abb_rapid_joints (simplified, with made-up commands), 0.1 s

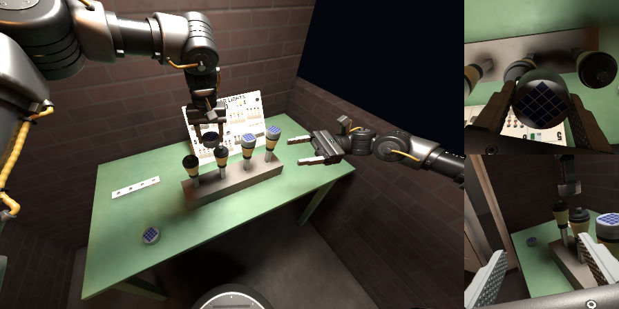R joints 73 61 -86 97 -15 57 -118, 507 -211 291, -10 99 -9, 99 10 3, 80. L joints 120 4 -116 82 -69 34 -9, 561 60 302, -1 -3 -100, -6 100 -3, 57. Torso joints 699. Base. Camera 131 -2 659, 70 -1 -71, -2 -100 0
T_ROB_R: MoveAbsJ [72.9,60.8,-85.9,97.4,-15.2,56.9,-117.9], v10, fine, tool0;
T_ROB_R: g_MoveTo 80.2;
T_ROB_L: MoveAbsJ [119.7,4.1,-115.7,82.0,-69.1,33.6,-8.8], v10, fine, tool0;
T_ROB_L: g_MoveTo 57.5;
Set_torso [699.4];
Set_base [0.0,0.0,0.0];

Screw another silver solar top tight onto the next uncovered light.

T_ROB_R: MoveAbsJ [73.0,60.7,-85.9,97.6,-15.3,56.7,-117.8], v10, fine, tool0;
T_ROB_L: MoveAbsJ [117.3,-1.5,-116.7,75.2,-70.1,33.3,-4.8], v300, fine, tool0;
T_ROB_L: g_MoveTo 47.5;
Set_base [-0.2,0.0,0.0];
